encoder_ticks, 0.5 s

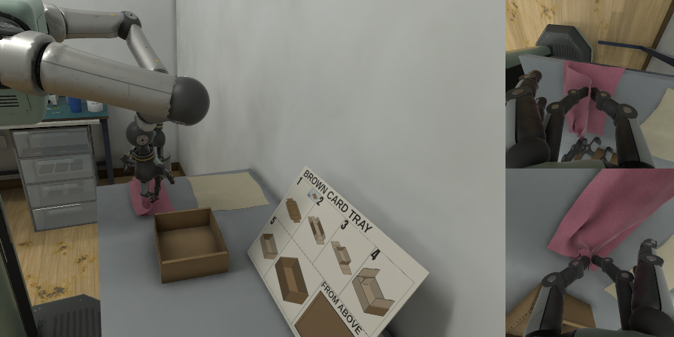R joints 80 22 -113 120 -61 -31 133, 372 -27 60, 15 16 -98, 65 73 22, 0, tips 0 -8 146, 23 83 143, 0 10 149, -23 78 145. L joints 92 35 -124 112 -58 1 -16, 385 160 66, -19 -7 -98, 98 -1 -19, 0, tips 0 8 146, 23 -78 145, 0 -7 148, -23 -78 145. Torso joints 795. Base. Camera 228 -1029 670, 39 80 -45, 91 -40 8
2956,2298,759,3409,1359,1699,3566,0,0,-8,146,23,83,143,0,10,149,-23,78,145,3089,2442,642,3327,1390,2058,1871,0,0,8,146,23,-78,145,0,-7,148,-23,-78,145,795,0,0,2048

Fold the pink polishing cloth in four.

2941,2274,760,3326,1365,1737,3519,0,0,2,141,23,89,140,0,-8,141,-23,78,145,3060,2372,634,3174,1364,2165,1806,0,0,-2,141,23,-79,145,0,8,141,-23,-78,145,795,0,0,2048
